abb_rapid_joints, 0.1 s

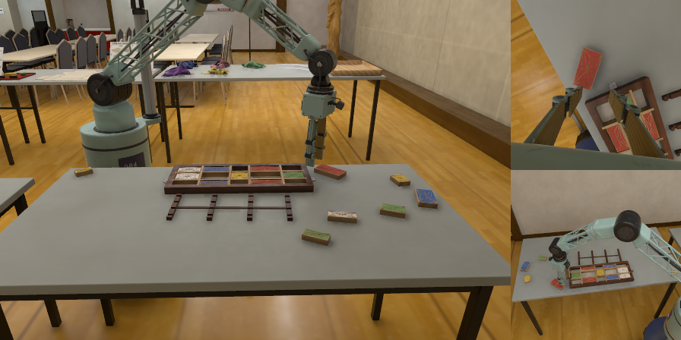R joints -23 49 77 -1 55 9, 880 355 72, -2 -2 -100, 24 -97 1, 70. Torso joints 12. Base. Camera 1622 -699 585, -65 65 -41, 71 71 0
MoveAbsJ [-22.9,49.2,76.8,-0.6,55.2,9.1], vmax, fine, tool0;
g_MoveTo 70.0;
Set_torso [11.7];
Set_base [0.0,0.0,0.0];

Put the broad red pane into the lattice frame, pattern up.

MoveAbsJ [-23.7,52.3,70.6,-0.3,57.3,16.7], vmax, fine, tool0;
Set_base [0.1,0.0,0.0];
